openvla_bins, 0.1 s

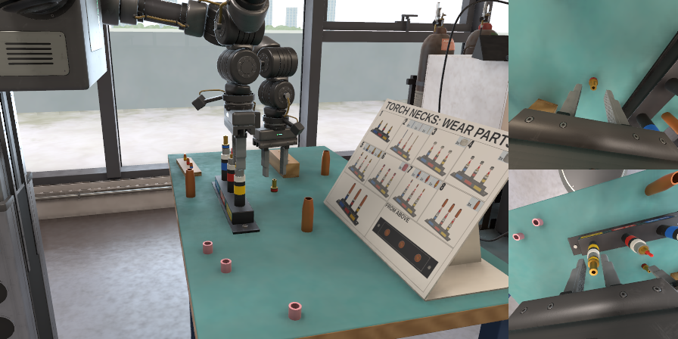R -34 -17 933, -1 95 31, -23 -30 92, 29. L 55 4 1135, -1 95 31, -91 12 -40, 42. Base. Camera 414, 1 -95 -31

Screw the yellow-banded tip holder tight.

128 128 128 128 128 128 29 128 128 128 128 128 128 97 128 128 128
